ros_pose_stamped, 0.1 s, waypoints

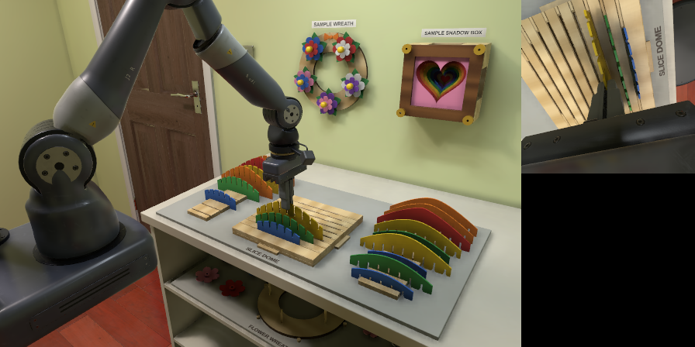R 471 -186 98, -1 -4 -100, -100 0 1, 2. Base. Camera -189 -678 518, 70 61 -38, 64 -77 -5
pose: {position: {x: 0.4709, y: -0.1863, z: 0.0978}, orientation: {x: 0.706, y: -0.708, z: 0.011, w: 0.015}}
gripper: {position: 0.0023}
base: {forward: 0.0000, left: 0.0000, turn_left: 0.000}

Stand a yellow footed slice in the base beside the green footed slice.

pose: {position: {x: 0.4701, y: -0.1861, z: 0.0947}, orientation: {x: 0.708, y: -0.705, z: 0.015, w: 0.012}}
gripper: {position: 0.0000}
base: {forward: 0.0000, left: 0.0003, turn_left: 0.000}
